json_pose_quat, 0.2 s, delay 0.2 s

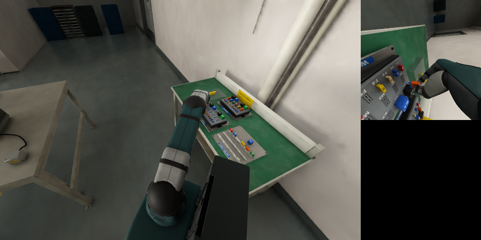R 87 -807 911, -47 -46 -75, 70 -72 0, 0, tips 15 38 124, 16 56 125, 7 44 63. Base. Head -68 46. Camera -30 98 1618, 26 -64 -72, -93 -38 0
{"arm": {"position": [0.087, -0.807, 0.911], "rotation": [0.134, 0.867, 0.353, -0.325], "gripper": 0.000, "thumb": [0.015, 0.038, 0.124], "index": [0.016, 0.056, 0.125], "middle": [0.007, 0.044, 0.063]}, "base": [0.000, 0.000, 0.000], "head": [-1.184, 0.804]}

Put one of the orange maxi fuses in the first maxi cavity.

{"arm": {"position": [0.095, -0.811, 0.895], "rotation": [0.146, 0.863, 0.354, -0.330], "thumb": [0.017, 0.055, 0.118], "index": [0.019, 0.039, 0.118], "middle": [0.007, 0.044, 0.062]}, "head": [-1.182, 0.804]}
